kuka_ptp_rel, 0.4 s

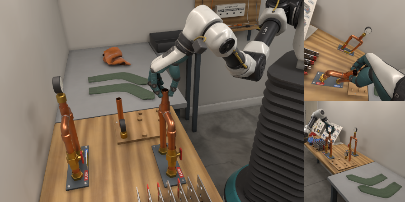R joints 65 -5 66 -33 -103 40, 645 -264 1080, -1 0 -100, 63 -78 -1, 15, tips 15 31 125, 21 60 126, 4 61 125, -13 55 122, -28 57 110. Torso joints 325. Base. Camera 1144 163 1447, -62 -60 -52, -68 74 -4

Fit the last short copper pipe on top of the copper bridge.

PTP_REL {A1 -2.45, A2 -0.11, A3 2.72, A4 -0.11, A5 1.15, A6 0.47}
GRIP(0.1)
